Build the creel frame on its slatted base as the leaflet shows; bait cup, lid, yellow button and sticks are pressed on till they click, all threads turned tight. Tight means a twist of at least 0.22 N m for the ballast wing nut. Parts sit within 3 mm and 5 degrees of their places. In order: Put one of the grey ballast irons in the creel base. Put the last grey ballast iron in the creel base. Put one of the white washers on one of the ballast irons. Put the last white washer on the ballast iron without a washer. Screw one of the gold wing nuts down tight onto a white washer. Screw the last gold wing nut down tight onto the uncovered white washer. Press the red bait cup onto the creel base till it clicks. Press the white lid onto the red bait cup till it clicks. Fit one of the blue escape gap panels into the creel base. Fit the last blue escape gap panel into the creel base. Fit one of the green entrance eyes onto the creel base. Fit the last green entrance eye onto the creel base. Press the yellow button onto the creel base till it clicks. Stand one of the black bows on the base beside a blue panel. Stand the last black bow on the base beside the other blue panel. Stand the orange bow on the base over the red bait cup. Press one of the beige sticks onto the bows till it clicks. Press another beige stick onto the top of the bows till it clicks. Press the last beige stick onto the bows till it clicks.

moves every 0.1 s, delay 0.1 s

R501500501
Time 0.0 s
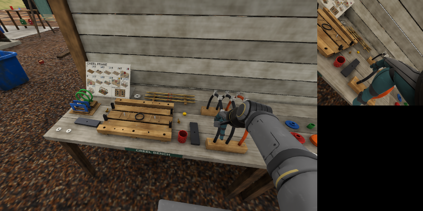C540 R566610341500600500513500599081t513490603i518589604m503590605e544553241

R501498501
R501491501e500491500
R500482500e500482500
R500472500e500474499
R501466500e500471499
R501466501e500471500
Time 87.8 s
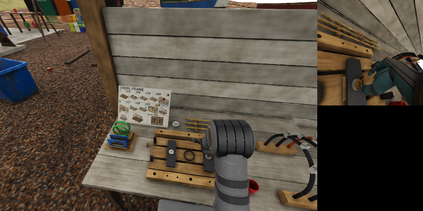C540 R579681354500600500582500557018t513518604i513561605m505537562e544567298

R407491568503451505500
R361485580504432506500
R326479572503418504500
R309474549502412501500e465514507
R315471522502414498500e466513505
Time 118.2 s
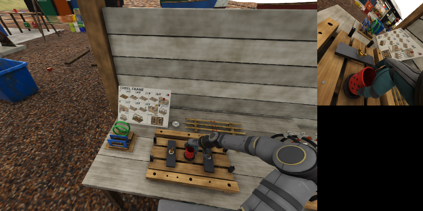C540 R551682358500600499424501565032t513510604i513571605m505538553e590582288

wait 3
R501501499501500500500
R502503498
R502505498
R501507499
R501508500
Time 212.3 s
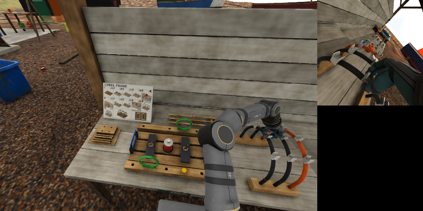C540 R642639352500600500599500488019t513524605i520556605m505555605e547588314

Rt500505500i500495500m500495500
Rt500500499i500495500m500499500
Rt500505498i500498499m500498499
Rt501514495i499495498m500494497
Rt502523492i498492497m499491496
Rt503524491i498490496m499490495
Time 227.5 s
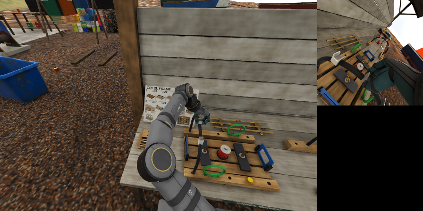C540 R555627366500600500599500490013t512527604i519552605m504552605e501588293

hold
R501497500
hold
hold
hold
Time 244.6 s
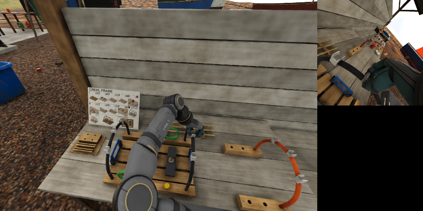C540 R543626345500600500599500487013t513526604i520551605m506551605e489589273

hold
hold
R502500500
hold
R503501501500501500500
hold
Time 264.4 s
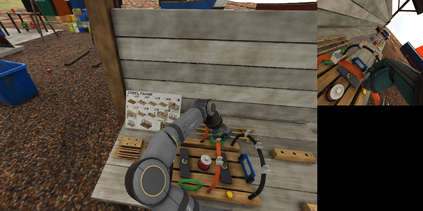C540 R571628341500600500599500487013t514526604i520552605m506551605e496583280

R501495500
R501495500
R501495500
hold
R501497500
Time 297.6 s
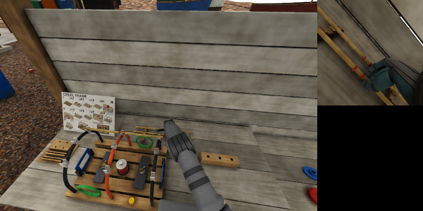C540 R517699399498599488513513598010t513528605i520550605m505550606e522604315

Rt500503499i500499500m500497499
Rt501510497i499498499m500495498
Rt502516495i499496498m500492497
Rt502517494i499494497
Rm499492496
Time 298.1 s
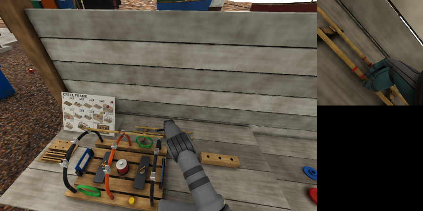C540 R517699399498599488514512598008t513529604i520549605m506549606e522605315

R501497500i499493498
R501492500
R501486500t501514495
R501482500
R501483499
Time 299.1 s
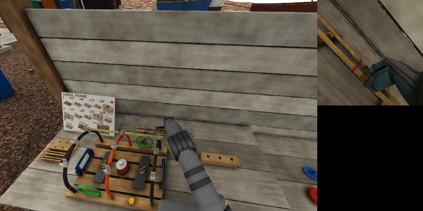C540 R517693400498599488514512598007t513529604i520549605m505549605e522600314

hold
R501483500
R501466500
R501445500
R500433499
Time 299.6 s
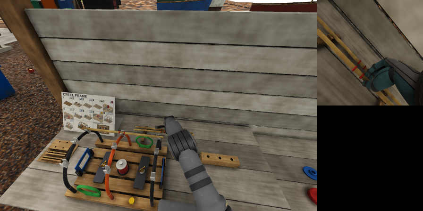C540 R517688400498599488514512598007t513529604i520549605m505549605e522595312

R499426497
R496424494e498461477
R490426487500500500500
R482430479
R473438469501500501500
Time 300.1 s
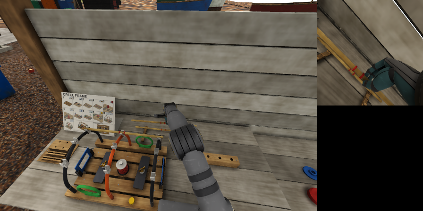C540 R515660397498599488513512598007t513529604i520549605m505549605e521579303

R465446461502500501500
R459457454503500501500
R454465449
R452471447503499500500
R452474446
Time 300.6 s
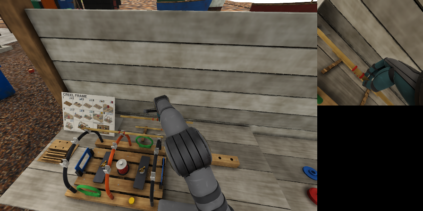C540 R501641382497600492513509599007t513529604i520549605m505549605e517566285

R452475446503499500500
R452475446503500501500
R451475446503500501500
R451475446503500501500
R451475446502499501500i498492497m500493497
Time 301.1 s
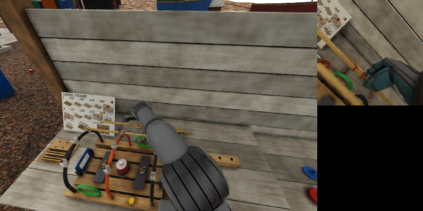C540 R481631361497600496513504599007t513529604i520549605m505549605e517559268

R451475446502499501500
R452476447503499501500
R454480449
R464495460
R476511473501500500500e489505487
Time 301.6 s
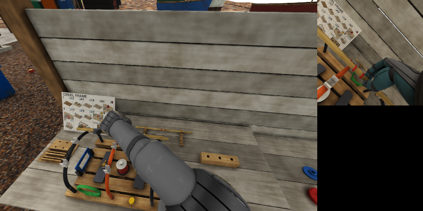C540 R462622340496600500511500599007t513529604i520549605m506549605e518557259

R488517486
R495514494
R499507499
hold
hold
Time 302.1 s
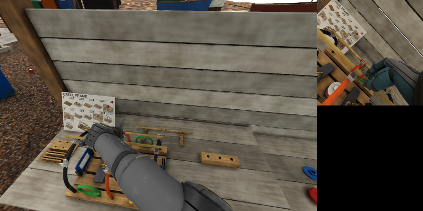C540 R457627335496600501512500599007t513529604i520549605m506549605e515559257

hold
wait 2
R502501501
R502503501500501500500
R502505501
R501506501
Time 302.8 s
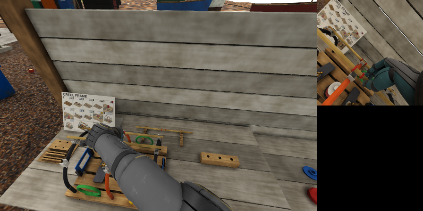C540 R458628335496600501512500599007t513529604i520549605m506549605e514559257

R501507501
R501507501
R501508500
R501507500
R501508500
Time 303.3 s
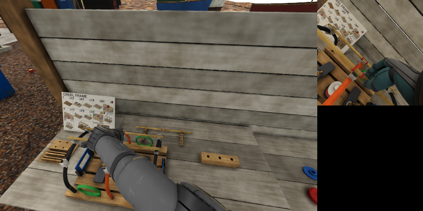C540 R458631335496600501512500599007t513529604i520549605m506549605e513560257

R501507501
R501508501
R502508501
R502507500
hold
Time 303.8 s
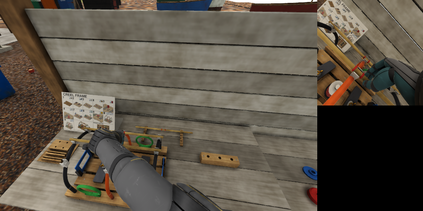C540 R458634335496600501512500599007t513529604i520549605m506549605e512560257

R501499501
hold
hold
hold
hold
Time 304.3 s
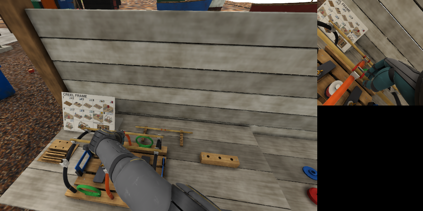C540 R458634336496600501512500599007t513529604i520549605m506549605e512560257

hold
Rt501511497i499494498m499495498
Rt500504499i500498499m500498499
R501500500t500499500i500501500m500501500
Rt500499500i500502500
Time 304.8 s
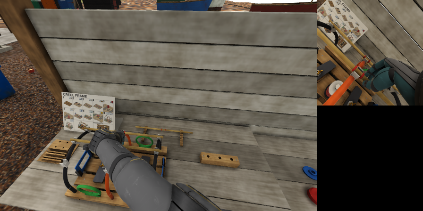C540 R458634336496600501512500599008t513528605i520549605m506549605e512560257

Rt500498500i500502500m500502500
R501499500t500498500i500502500m500503500
R501493501t500496500i500504500m500506500
R501487501m500505500
R501486501500500498500t500498500i500503500m499503500
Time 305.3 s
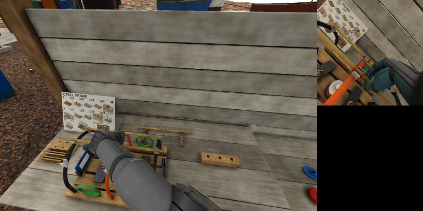C540 R458633335496600501512500599016t513525605i520553605m506554606e513560257

R501489500500500496500t500505500i500497500m499496500
R500493500t500507500i500495500m499494500
R500497500
R501501500t500506500i500494500m500494500
R502504500t500505500i500495500m500494500
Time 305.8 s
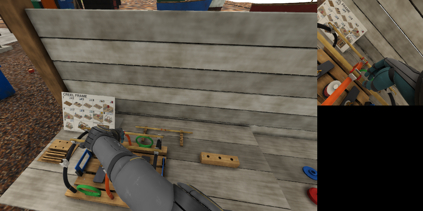C540 R458630335500600501512499599008t513530605i520550605m505550606e513560257

R501507501t500505500i500494500m500494500
R501509501t500505500i500494500m500494500
R501509501t500505498i500497499m500497498
R501509500t501508497i499496498m500496498
R501510499
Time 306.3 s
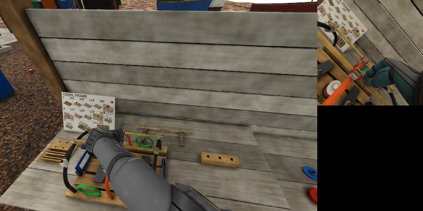C540 R457632336499600501512499599000t513534605i520543605m505544605e511561257

R501511500
hold
R501511500
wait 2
R501504500
R501496500m499497499
R503483502t500503498i500502500m500500499
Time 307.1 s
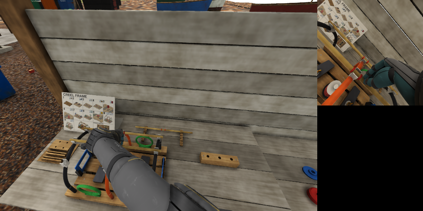C540 R457632336500600501512499599000t513535604i520542605m506545605e512561258

R507473507t500493500i501509501m500507500
R519476522t500486501i502513501m500513501
R532490538t500486501i500512501m500512501
R542506551i500508500
R546515556
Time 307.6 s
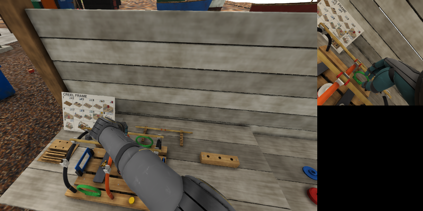C540 R465626344500600501512500599021t513523605i520556606m505556605e515559261

R548518557
R548519557500501500500
R548519557
R548519558
R548519558
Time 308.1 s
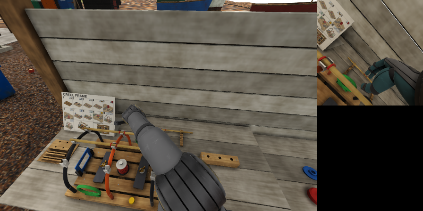C540 R483634366500600500513500599023t513522605i520557605m505557605e514562272

R548519558
R549519557
R549519557
R548520557
R547522556
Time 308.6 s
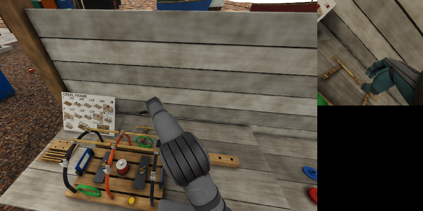C540 R501641389500600500513500599023t513522605i520557605m505557605e517569290

R545529554
R542537550
R536548542
R529557534
R519566522
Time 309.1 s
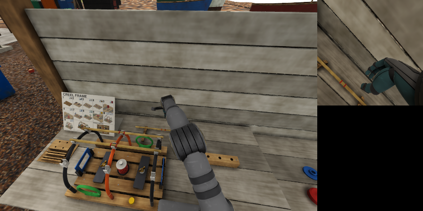C540 R516656407500600500513500599023t513522605i520557605m505557605e523584307

R511571513
R505574506
R502573502
R501566500
R501555499
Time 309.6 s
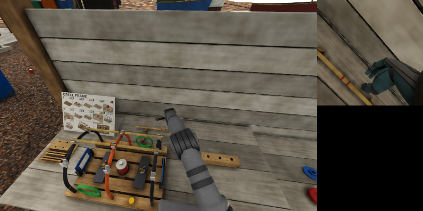C540 R519684411500600500513500599023t513522605i520557605m505557605e524601315

R501537499
R501521500
R501509500
R501504500
hold
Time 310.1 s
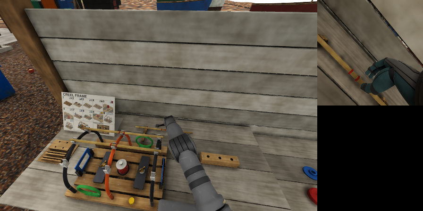C540 R519694411500600500513500599023t513522605i520557605m505557605e524608316

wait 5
R500499499
hold
hold
hold
R501509499
R501517499499501501500t500503500i500497500m500497500
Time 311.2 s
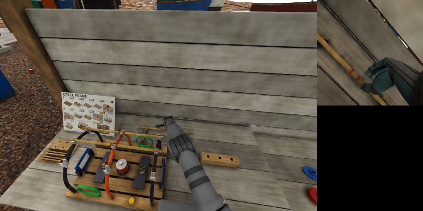C540 R519694411500600500513500599023t513522605i520557605m505557605e524608316

R501519499t500506500i500495500m500495500
Ri500495500m500495500
R501505500500500500500t500505500i500495500m500494500
Rt500505500i500494500m500494500
Rt500504500i500494500m500494500
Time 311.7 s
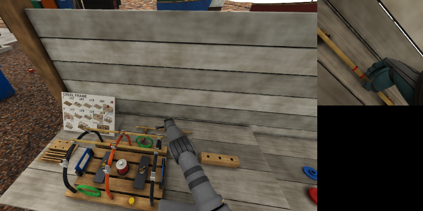C540 R519699410499600499514501599012t513527605i520552605m505551606e524612317

Rt500500499i499494500m500499500
Rt500505498i499498499m500498498
Rt501511496i498496498m499495497
Rt502516495i498494497m499493497
Rt502516495i499493497m499493497
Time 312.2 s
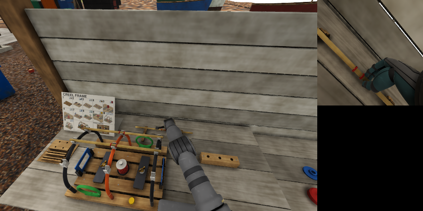C540 R519699410500600500514500599008t513529604i520549606m505549605e524612317

Rt502515495
Ri499493497
R500497500
R500492500
R501486500
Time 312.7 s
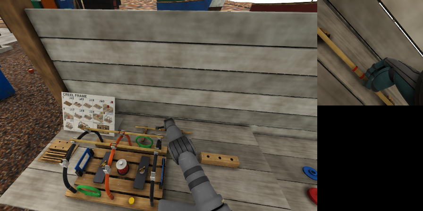C540 R519699410500600500514501599007t513530604i520549605m505549605e524612317

R501482499
R501483499
R501487500
R501492500
R501496500
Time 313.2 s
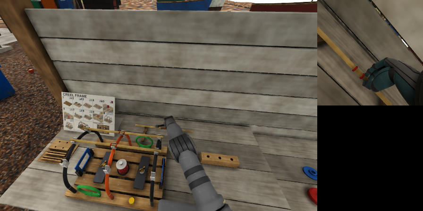C540 R519693410500600500514500599007t513530604i520549605m505549605e524607316

hold
hold
R501483500
R501465500
R501444500
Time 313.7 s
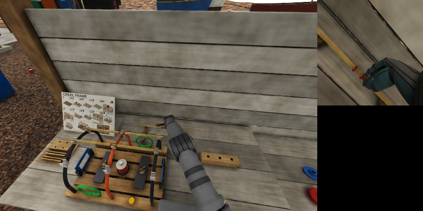C540 R519689410500600500514500599007t513530604i520549605m505549605e524604315

R500432499t501514495
R499426497
R497424493
R491426484
R485430475e490453467
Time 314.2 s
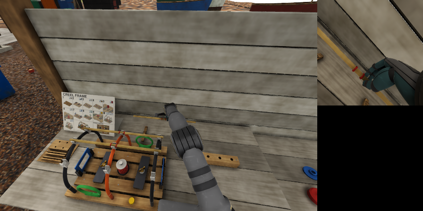C540 R518662409500600500514500599007t513530604i520549605m505549605e524587309

R477439463
R471449453
R466460445
R463469441
R461475438
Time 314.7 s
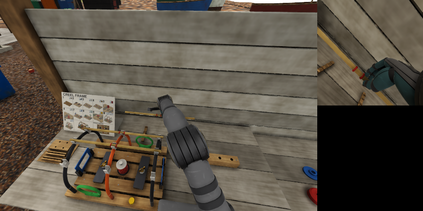C540 R507643392500600500514500599007t513530604i520549605m505549605e518570292

R460478437
R459479437500499500500
R459479437
R459479437
R460478437
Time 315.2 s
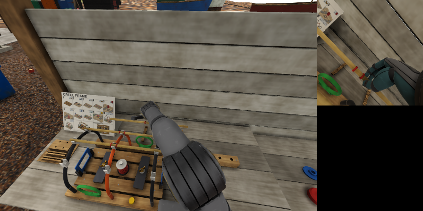C540 R491634367499600501513499599007t512530604i520549605m505549605e517560272

R460478437
R460478438
R460479438
R460478438500500501500
R460478437
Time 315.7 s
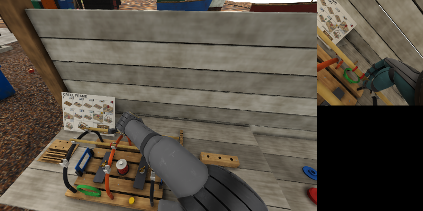C540 R475626343499600501513499599007t512530604i520549605m505549605e524555260

R460478437
R459480437
R460486439499499500500
R465504446e488504485
R472523456
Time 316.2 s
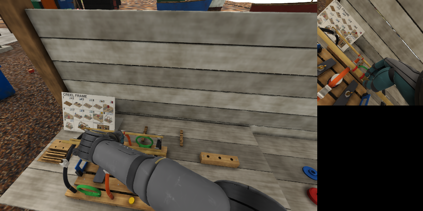C540 R459620319499600500512500599007t512530604i520549605m505549605e526554255

R482539472
R491543485
R498534495
R501520500t500514495m500493497
R502509501
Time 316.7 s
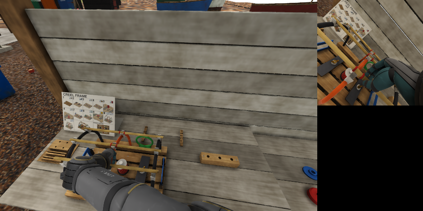C540 R454633312499600500512500599007t512530604i520549605m505549605e519557251

hold
hold
R501500501
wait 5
R502500502
hold
hold
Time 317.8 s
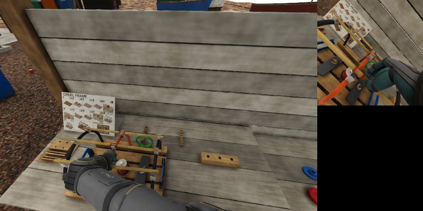C540 R454634312499600500512500599007t512530604i520549605m505549605e519557251

R501499501
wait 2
R501500500500501500500
R501502500500503500500
R501504500
R501505501500503500500
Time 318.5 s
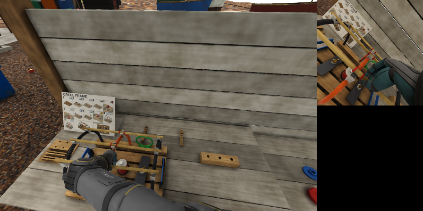C540 R454635312499600500514500599007t512530604i520549605m505549605e518558251

R501506501
R502507501
R501507501
R501507501
R501507501
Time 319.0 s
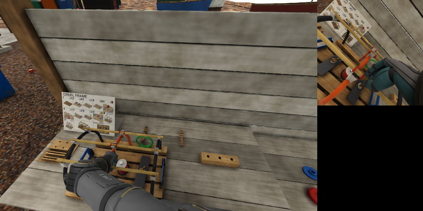C540 R454638312499600500515500599007t512530604i520549605m505549605e516558251

R501508500
R502508500
R502508500
R501506501
R501504501
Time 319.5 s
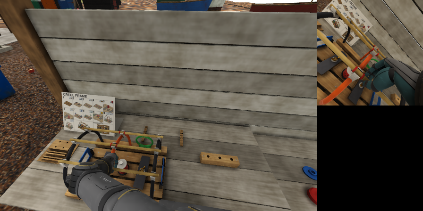C540 R454641312499600500515500599007t512530604i520549605m505549605e515559250

hold
hold
Rt502512496i499494498m500494497
R501501501500499500500t501505499i500498499m500497499
Rt500499500i500501500m500501500
R501501501500500500500
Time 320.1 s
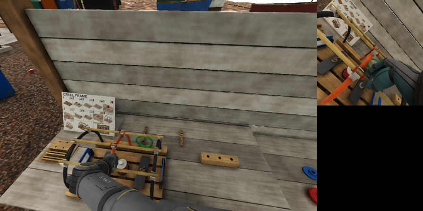C540 R454641312499600500515500599008t512529604i520549605m505549605e514559250

Rt500499500i500502500m500502500
R501499500500500500500t500498500i500502500m500502500
R502491500t500496500i500504500m500504500
R503483499500500499500t501503500i500498500m500497500
R503483500t501506500i500496500m500495500
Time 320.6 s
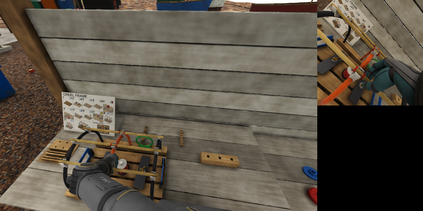C540 R454640312499600500515500599015t512525605i520552605m505553605e516559250

R502489500t501506500
R501498501t500505500i500495500m500494500
R501504501t500505500i500495500m500495500
R501507501t500505500i500495500m500495500
R501509501t500503500m500499500
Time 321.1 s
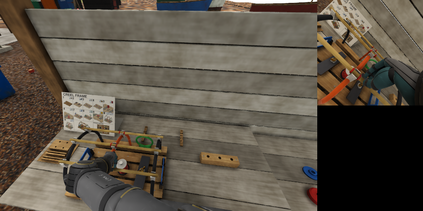C540 R454638312500600500515500599000t513533605i520546605m505544606e516558251

R501509501t501507498i499497499m500496498
R501510500t501512495i498494498m499494497
R501511499t502516493i498493497m499493497
R501512498t501512495i499495498m500495499
Rt501507497i500499499m500497500
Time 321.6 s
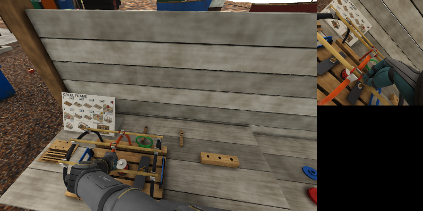C540 R454639312500600501515499599000t512535604i519541604m505542603e515559251

Rt501507498
hold
hold
R501504499
R501496499
R502487499
